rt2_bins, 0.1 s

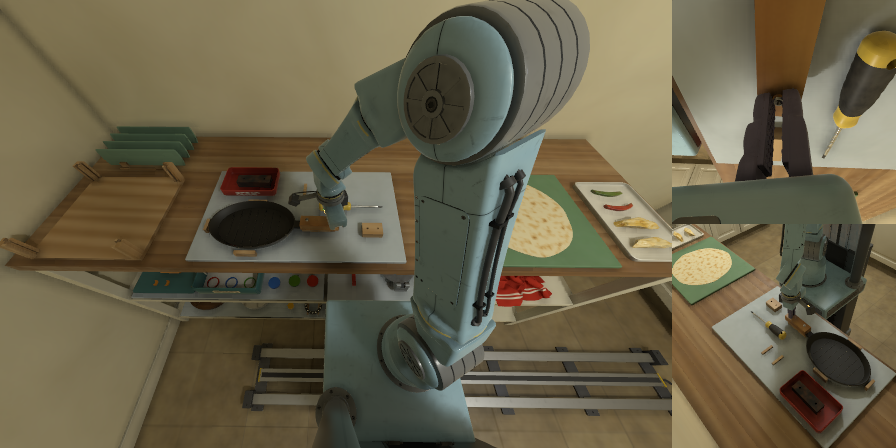R 380 203 70, 0 0 -100, 96 29 0, 8. Camera 11 186 590, 55 0 -83, 1 -100 0

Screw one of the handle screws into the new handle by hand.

0 128 127 128 128 128 89 255
